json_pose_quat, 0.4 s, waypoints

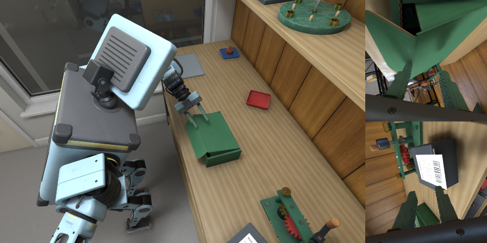R 373 -552 142, 79 31 -52, -48 -20 -85, 31. L 481 -33 135, 38 -70 -61, 87 4 49, 46. Base. Camera 286 -560 816, 14 62 -77, 97 -26 -4
{"right": {"position": [0.373, -0.552, 0.142], "rotation": [0.402, -0.724, 0.488, -0.277], "gripper": 0.031}, "left": {"position": [0.481, -0.033, 0.135], "rotation": [0.433, 0.687, 0.577, -0.090], "gripper": 0.046}, "base": [0.000, 0.000, 0.000]}

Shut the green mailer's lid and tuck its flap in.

{"right": {"position": [0.374, -0.552, 0.142]}, "left": {"position": [0.472, -0.034, 0.114], "rotation": [0.459, 0.691, 0.556, -0.054]}}
